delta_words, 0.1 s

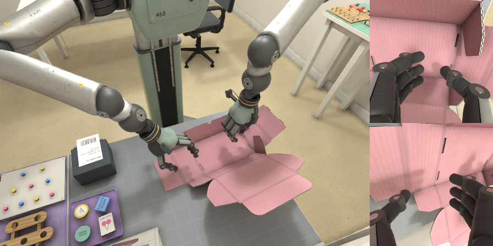R -18 615 360, 56 83 -5, 72 -45 53, 64, tips 0 -43 145, 23 37 147, 0 38 146, -23 38 146. L 172 606 460, -6 100 -2, 90 6 43, 25, tips 0 24 145, 23 -20 147, 0 -20 147, -23 -20 147. Base. Camera 686, -2 77 64, 100 2 0

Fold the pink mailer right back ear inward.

R left 4 near 17 tipnear 2 ccw 3 tipright 8 close 2t500504499i500500500m500499500r500499500 L left 6 down 47 near 3 tipaway 1 tipright 3 close 2t500498500i500499500m500499500r500499500 B500500500
